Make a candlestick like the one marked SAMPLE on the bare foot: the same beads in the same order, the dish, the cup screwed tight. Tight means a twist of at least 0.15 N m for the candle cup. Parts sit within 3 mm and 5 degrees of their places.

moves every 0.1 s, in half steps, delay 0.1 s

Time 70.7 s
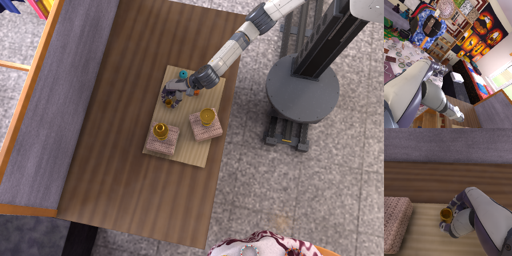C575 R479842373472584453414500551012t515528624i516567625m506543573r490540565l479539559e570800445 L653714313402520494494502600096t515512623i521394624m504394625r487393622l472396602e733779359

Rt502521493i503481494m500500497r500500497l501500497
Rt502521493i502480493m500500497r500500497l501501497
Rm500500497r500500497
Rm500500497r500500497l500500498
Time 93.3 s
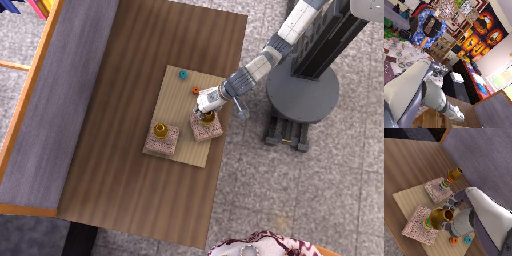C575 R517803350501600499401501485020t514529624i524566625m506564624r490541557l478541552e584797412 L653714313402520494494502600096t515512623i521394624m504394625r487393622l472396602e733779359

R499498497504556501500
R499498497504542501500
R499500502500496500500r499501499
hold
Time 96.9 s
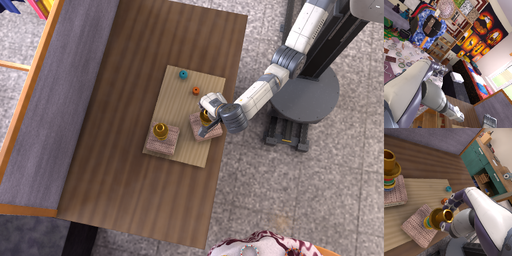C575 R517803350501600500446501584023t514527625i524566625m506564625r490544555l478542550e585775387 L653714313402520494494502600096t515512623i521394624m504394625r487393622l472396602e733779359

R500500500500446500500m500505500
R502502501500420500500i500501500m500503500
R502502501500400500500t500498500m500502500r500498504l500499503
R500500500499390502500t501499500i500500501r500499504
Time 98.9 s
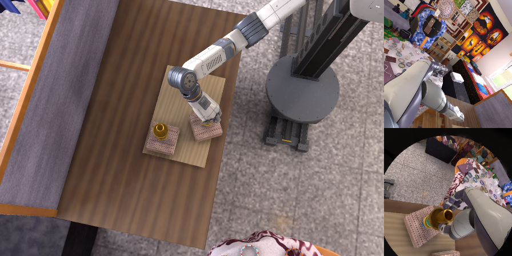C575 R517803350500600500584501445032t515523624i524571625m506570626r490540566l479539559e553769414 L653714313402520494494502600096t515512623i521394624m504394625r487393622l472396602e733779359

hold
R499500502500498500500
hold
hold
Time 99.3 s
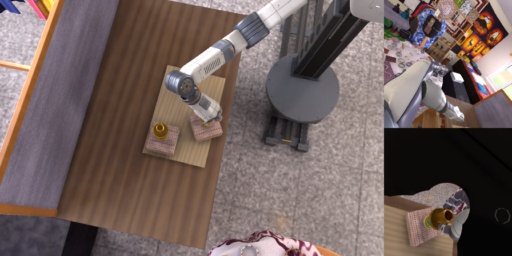C575 R517803350500600500589500455032t515523624i524571625m506570626r490540566l479539559e552763410 L653713313402520494494502600096t515512623i521394624m504394625r487393622l472396602e733779359

R501500498500504500500t500505500i500496500m500495500
R501500498500510500500
R500500500500516500500t500505500i500496500m500494500
R500500500500524500500t501500500i500496500m500494500
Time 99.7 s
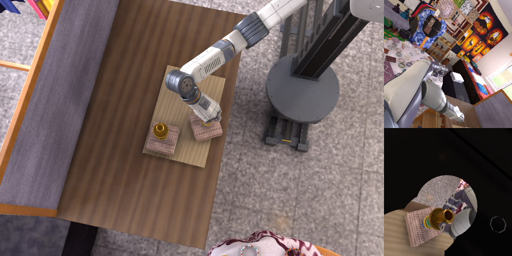C575 R517802350500600500587500451026t515526625i524567625m506566626r490540566l479539559e552764411 L653714313402520494494502600096t515512623i521394624m504394625r487393622l472396602e733779359

R502502501500538500500t500499500i500496501m500499500
R500502500500554500500t501501500i499500500m500498499
R499502502500578500500t501510498i499498499m500495498r500500499l500500499e530578540
R498502499500600500500t502517495i499494497m500491496r500500497l500500498
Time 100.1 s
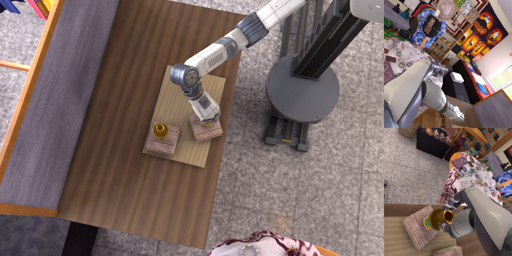C575 R517803350500600500568500427025t515526625i524565626m506565626r490540566l479539559e554773416 L653714313402520494494502600096t515512623i521394624m504394625r487393622l472396602e733779359

R499502502500612500500t502519494i499491497m500490496l501500497
R502500501500614500500t503519494i499490497m500490496r500500497l501501497
R502500501500614500500r500500497e564564512
R502500501500614500500r500500497l501501498
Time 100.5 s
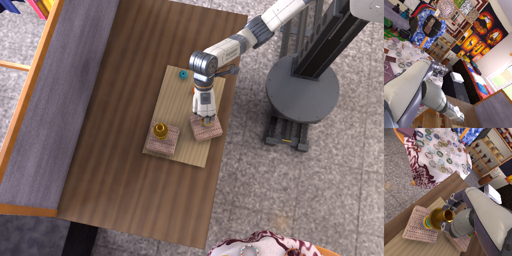C575 R517803350500600500497500400020t514529624i524565625m506564625r490540563l479539556e563789424 L653714313402520494494502600096t515512623i521394624m504394625r487393622l472396602e733779359

R503498499500612500500r500500497l500500498
R503498499502614501500
R501498498502614501500r500501497l500500498e558512449
R501498498502614501500
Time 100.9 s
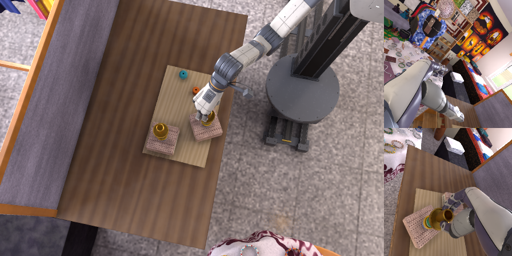C575 R517803350501600500427501432020t515529624i525565625m506564625r490540560l479540554e576798422 L653714313402520494494502600096t515512623i521394624m504394625r487393622l472396602e733779359

R501498496502614501500
R501498496502610501500i498490497r500501498l500501499
R501498498502584501500
R501498498502556501500
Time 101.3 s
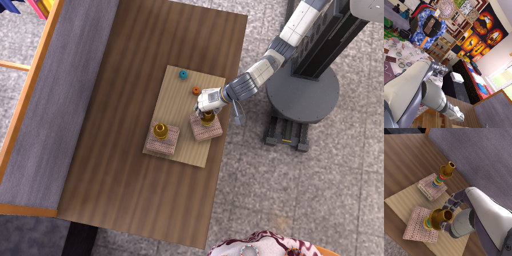C575 R517803350501600499400501502020t515529624i524565625m506563625r490541557l479540552e586796408 L653714313402520494494502600096t515512623i521394624m504394625r487393622l472396602e733779359

R500500500500482500500r499501499l500501499
hold
hold
hold
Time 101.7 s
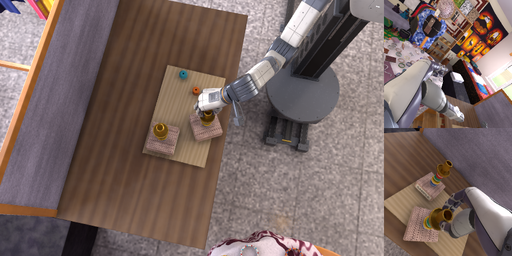C575 R517803350500600498400500500020t516528624i524565625m506562625r490542556l478542551e587796407 L653713313402520494494502600096t515512623i521394624m504394625r487393622l472396602e733779359

hold
R501500498502514501500m500493497r500501500
R500500500504528501500t502522493i498488496m500491496
R500500500503536499500
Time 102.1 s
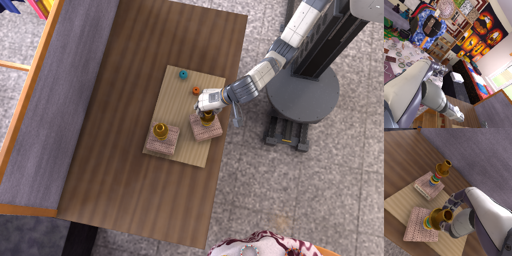C575 R517803350500600500400500509020t515529624i524565625m506563625r490543556l478542551e587795405 L653713313402520494494502600096t515512623i521394624m504394625r487393622l472396602e733779359

R498500499503534499500m499490496
R498500499500524500500t503523493
hold
Rt505526491i497487496m500489495
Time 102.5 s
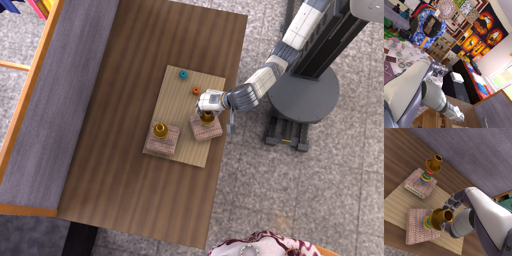C575 R517803350500600500403500526020t514528624i524565625m506562625r490543556l478542551e587792402 L653714313402520494494502600096t515512623i521394624m504394625r487393622l472396602e733779359

Rt505529488i497485495m500487494
Rt505532487i497484495m500486494
R500500500500502500500t505529489i498486496m499488495
R499500497500506500500t504526491i498487496m499489495
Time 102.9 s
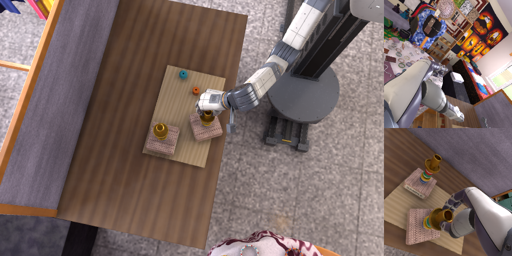C575 R517803350500600500403500526019t515529624i524565625m506562625r490543556l478542551e588792402 L653714313402520494494502600096t515512623i521394624m504394625r487393622l472396602e733779359

R499500497500512500500t504524492i498488496m499490496
R499498497500518500500t504520494i498489497m500492497
R501498498500530500500t504521493i498489496m500491496
R501500498500544500500
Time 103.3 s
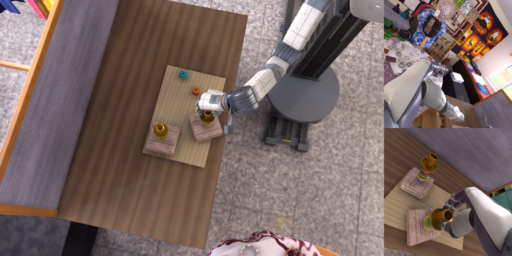C575 R517803350500600500408500539020t514529624i524565625m505563625r490543556l478542551e588790399 L653713313402520494494502600096t515512623i521394624m504394625r487393622l472396602e733779359

R499500497500558500500t504521493m500492496
R499498497500570500500
R498498499500572500500t504520494i498490497
R498498499500566500500
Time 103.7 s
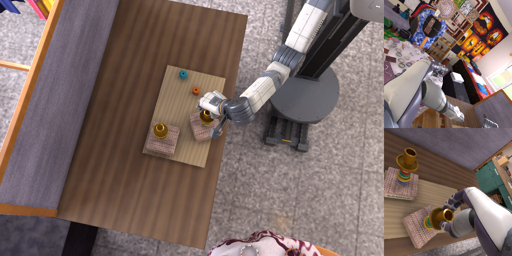C575 R517803350501600500434500575020t514529624i523565625m505563625r490543556l478542551e587780390 L653713313402520494494502600096t515512623i521394624m504394625r487393622l472396602e733779359

R498498499500550500500
R498498499500526500500
hold
hold
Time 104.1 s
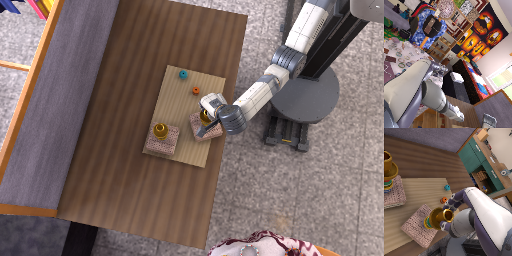C575 R517803350500600500452500588020t514529624i523565625m505563625r490543556l478542551e585774386 L653714313402520494494502600096t515512623i521394624m504394625r487393622l472396602e733779359

R498498499500496500500t503514496i499492498m500494498
R498498499500492500500t501505499i500497499m500498499
R500498500500484500500t500499500i500501500m500501500
R500498500500476500500t500497500i500503500m500503500
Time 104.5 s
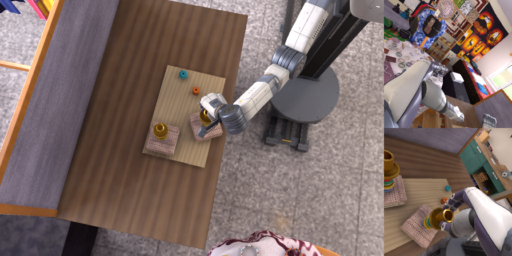C575 R517803350501600500447500585022t514527624i523566625m505564625r490543556l478542551e585775387 L653714313402520494494502600096t515512623i521394624m504394625r487393622l472396602e733779359

R500500500500462500500t500495500i500505500m500505500
R498500499500446500500
R500502500500420500500i500501500
R500500500500400500500m500502500r500500503l500500502
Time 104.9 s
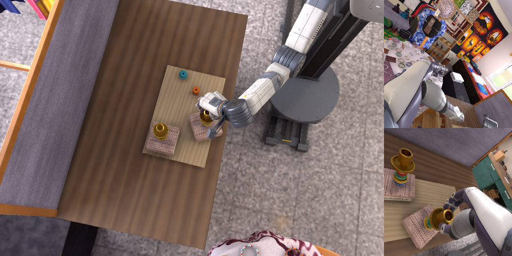C575 R517803350501600500425500566031t514523624i523571625m505568625r490543556l478542551e587781391 L653714313402520494494502600096t515512623i521394624m504394625r487393622l472396602e733779359

R501502503500388500500t501500500m501502500r500500504l500499503
R499500502500388500500i500501500r500499503l501498506e487558578
R499500502500386500500r500498506l501499504
R500500500500386500500
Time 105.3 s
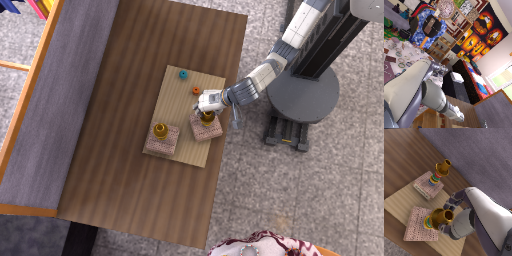C575 R517803350500600501400500495032t515523624i523570625m506570625r490542560l478540556e588794404 L653714313402520494494502600096t515512623i521394624m504394625r487393622l472396602e733779359

R500500500498388499500r500500503l500500502
R500500500498386499500r500500502
R497500501498384499500
R497502501499386497500l501500501
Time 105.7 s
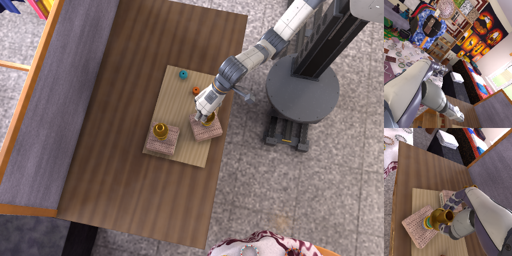C575 R517803349499600501434500425033t515523624i523571625m506571625r490541565l478540558e580798418 L653714313402520494494502600096t515512623i521394624m504394625r487393622l472396602e733779359

R497502501501386498500r500499501
R497500501499386497500
R499500502499386497500l500499501
R500500500499386496500e440424472
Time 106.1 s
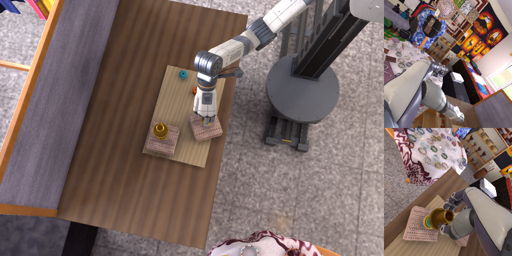C575 R517803350498600501519501402033t515523624i523571625m506571625r490540566l479540559e563788423 L653713313402520494494502600096t515512623i521394624m504394625r487393622l472396602e733779359

R498500499501388498500
R498498499501390498500
R497498501501408498500
R499498502499432497500
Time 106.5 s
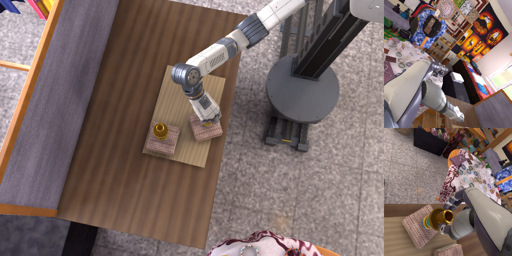C575 R517803349499600500580501440033t515523624i523571625m506571625r490540566l478539560e553770414 L653714313402520494494502600096t515512623i521394624m504394625r487393622l472396602e733779359

R501498503498462499500
R501498503500486500500
R499500502
hold
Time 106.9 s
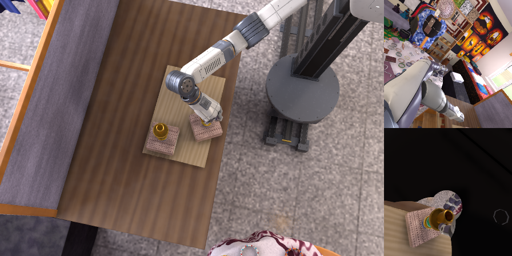C575 R517803350500600500589500455033t515523624i523571625m506571625r490540566l478539560e552764411 L653714313402520494494502600096t515512623i521394624m504394625r487393622l472396602e733779359

hold
R501500498500504500500t500505500i500496500m500495500
R500500500500508500500
R500500500500516500500i500496500m500495500
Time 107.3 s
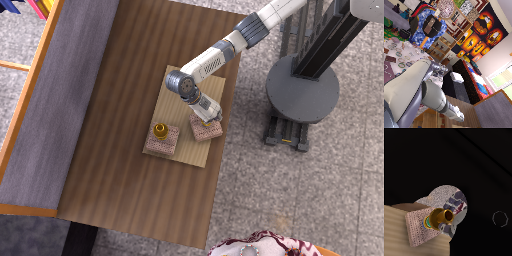C575 R517803350500600500588500453027t515525624i523568625m506567625r490540566l478539560e552765411 L653714313402520494494502600096t515512623i521394624m504394625r487393622l472396602e733779359

R500500500500524500500t500499500i500496500m500495500
R502500501500538500500i500496500m500499500
R502502501500554500500i500496500
R500502500500580500500t501502500i500501500m500498499
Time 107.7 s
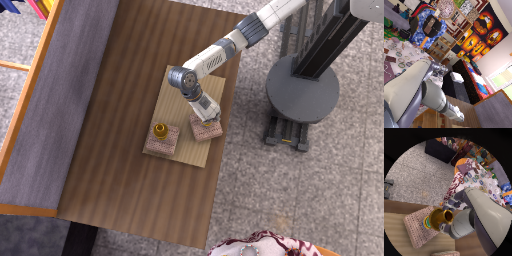C575 R517803350500600500577500436025t515524624i523565625m506565626r490540566l478539560e553770414 L653714313402520494494502600096t515512623i521394624m504394625r487393622l472396602e733779359

R498502499500600500500t501509498i500498499m500494498r500500499l501500499e544586543
R497500501500610500500t502517496i499494498m500491497r500500497l501500497
R500500500500612500500t502520494i499490497m499490496
R502500501499614502500m499490496r500500497l501500497e564564512
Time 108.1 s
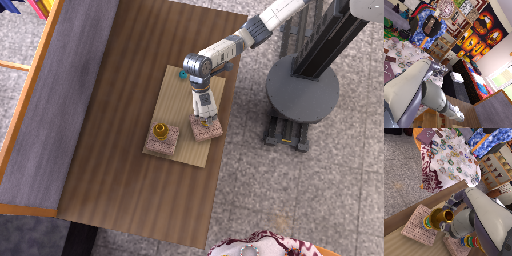C575 R517803350500600501518501402021t515528624i524565625m507564625r490540564l479539558e561786423 L653714313402520494494502600096t515512623i521394624m504394625r487393622l472396602e733779359

R503500499499614502500i499490497m499489496r500500497l501501497
R503498499500614500500i498490497m500490496
R503498499500614500500r500500497l500500498
R503498499500614500500r500501497l500500498
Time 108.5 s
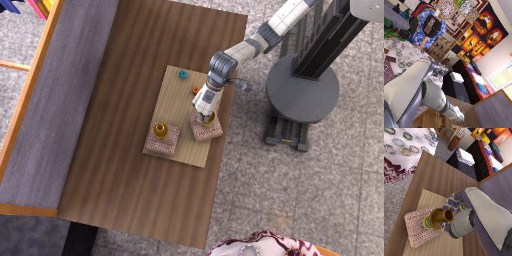C575 R517803350500600500442500419020t514528624i524565625m506563625r490540561l479540555e573797423 L653714313402520494494502600096t515512623i521394624m504394625r487393622l472396602e733779359

R503498499502614501500
R501498498502612501500
R501498498502608501500r500501498l500501499
R501498498502586501500
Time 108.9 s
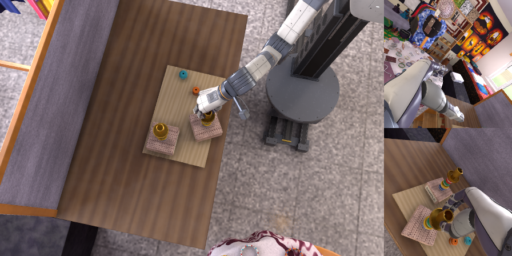C575 R517803350500600499400500494020t515528624i524564625m506563625r490541558l479540553e585796409 L653714313402520494494502600096t515512623i521394624m504394625r487393622l472396602e733779359

R500500500500478500500
R499500502500448500500r499501499l500501499
hold
hold
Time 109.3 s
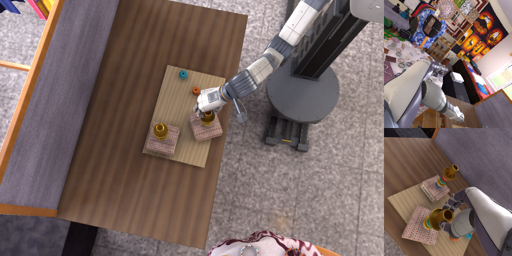C575 R517803350500600499401500485020t516528624i524565625m506562625r490542557l478541551e585797410 L653713313402520494494502600096t515512623i521394624m504394625r487393622l472396602e733779359

Rm500492497r500501499
R501500498502502501500t501523492i498487496m500490496
R500500500503514499500t500521493i498488496
R500500500503528499500t500522493
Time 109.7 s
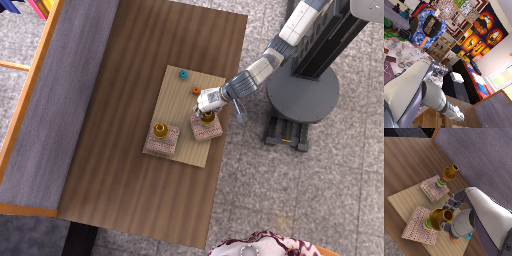C575 R517803350500600500401500489020t516528624i524564625m506562625r490543556l478542551e586797409 L653714313402520494494502600096t515512623i521394624m504394625r487393622l472396602e733779359

R501500498502536501500
R501498498502534501500
R500500500500522500500
hold
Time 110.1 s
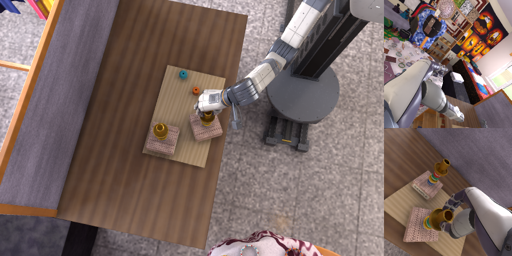C575 R517803350500600501400500509020t514528624i523564625m506563625r490543556l478542551e587795405 L653714313402520494494502600096t515512623i521394624m504394625r487393622l472396602e733779359

hold
hold
hold
R500498500500504500500t503520494i499490497m499490496r500501500
R502498501500508500500t503518495i499491498m499491497
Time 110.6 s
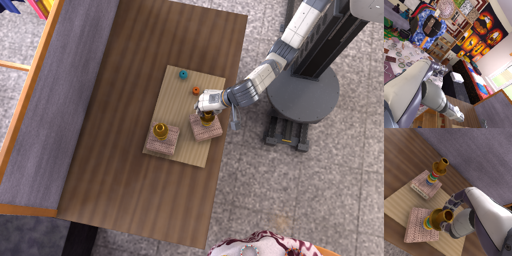C575 R517803350500600500401500512020t514528624i524564625m506563625r490543556l478542551e587794404 L653714313402520494494502600096t515512623i521394624m504394625r487393622l472396602e733779359

R503498499500514500500t503516496i499492498m500492497
R503498499500524500500t502515496
R503498499500538500500t502514496m500493497
R503498499500550500500t502515496m499492497
